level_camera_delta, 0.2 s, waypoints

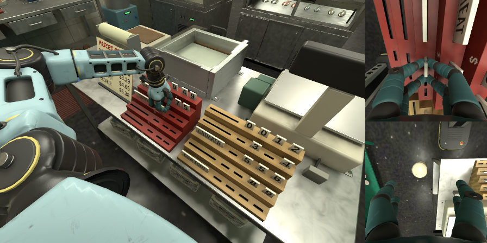R 533 259 -93, 0 100 0, -78 0 63, 112, tips 19 -66 131, 19 66 131, -19 66 131, -19 -66 131. L -84 492 491, 6 99 8, 62 -10 77, 0, tips 19 8 131, 19 -9 131, -19 -6 130, -19 5 130. Base. Head 39 50. Camera 599, 0 77 64, 100 0 0

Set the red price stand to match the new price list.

R500500500500500500500 L499500500501500502501t500501500i500499500m500499500r500501500 B500499500
